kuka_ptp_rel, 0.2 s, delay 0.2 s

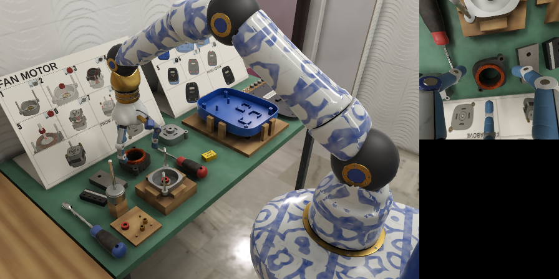R joints 5 48 -1 77 1 56 -45, 618 -59 72, 0 0 -100, 79 62 0, 92, tips 0 -54 147, 46 27 147, -47 27 147. Torso joints 514. Base. Camera 81 585 682, 35 -73 -58, -90 -44 1

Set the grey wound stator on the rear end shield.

PTP_REL {A1 0.03, A2 0.89, A3 0.04, A4 0.13, A5 -0.01, A6 -1.00, A7 0.00}
GRIP(92.3)
